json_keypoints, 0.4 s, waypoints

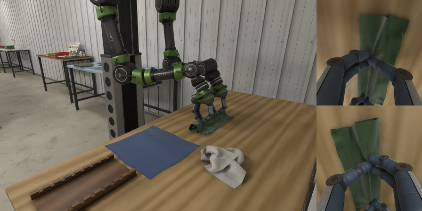R 540 -46 896, -1 0 -100, -100 0 1, 0, tips 0 -5 141, 12 7 144, -12 7 144. L 540 83 897, -1 1 -100, 100 0 -1, 0, tips 0 6 142, 12 -6 144, -12 -6 144. Base. Camera 980 -808 1279, -65 68 -34, 73 69 -1
{"right": {"points": [540.9, -46.4, 1016.1, 549.5, -46.0, 896.0, 529.5, -46.0, 896.2], "thumb": [0.0, -4.8, 141.2], "index": [11.5, 6.9, 143.9], "middle": [-11.5, 7.3, 144.0]}, "left": {"points": [541.0, 82.2, 1016.6, 549.6, 82.8, 896.5, 529.6, 82.9, 896.7], "thumb": [0.0, 5.5, 141.8], "index": [11.5, -6.4, 144.2], "middle": [-11.5, -6.4, 144.3]}, "base": [0.0, 0.0, 0.000]}

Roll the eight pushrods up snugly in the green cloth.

{"right": {"points": [545.5, -47.3, 1014.5, 554.1, -46.9, 894.4, 534.1, -46.9, 894.6], "thumb": [0.0, 1.4, 139.9], "index": [11.5, 0.7, 142.6], "middle": [-11.5, 1.2, 142.7]}, "left": {"points": [545.2, 82.6, 1014.7, 553.7, 83.3, 894.6, 533.7, 83.4, 894.8], "thumb": [0.0, -0.6, 140.0], "index": [11.5, -0.4, 142.2], "middle": [-11.5, -0.5, 142.5]}, "base": [0.0, 0.1, 0.000]}
